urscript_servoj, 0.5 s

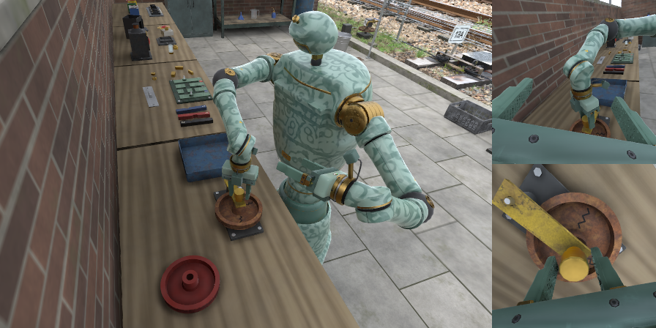R joints 107 -14 -110 66 -98 87 -171, 459 127 113, 0 0 -100, -68 74 0, 47. L joints 16 62 21 106 -65 91 -104, 419 323 362, 24 -97 -7, -90 -20 -40, 110. Torso joints 303. Base. Camera 855 755 842, -43 -65 -63, -85 53 4
servoj([1.8673, -0.2528, -1.9253, 1.1529, -1.7144, 1.5228, -2.9921]) # right
rq_move(146) # right
servoj([0.2862, 1.0735, 0.3669, 1.8515, -1.1335, 1.5834, -1.8183]) # left
rq_move(0) # left
set_torso([0.303])
set_base([0.000, 0.000, 0.0000])

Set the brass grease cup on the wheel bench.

servoj([1.8555, -0.2491, -1.9166, 1.1556, -1.7327, 1.5284, -2.5138]) # right
servoj([0.2867, 1.0737, 0.3676, 1.8520, -1.1331, 1.5833, -1.8174]) # left
set_base([0.000, 0.000, 0.0003])
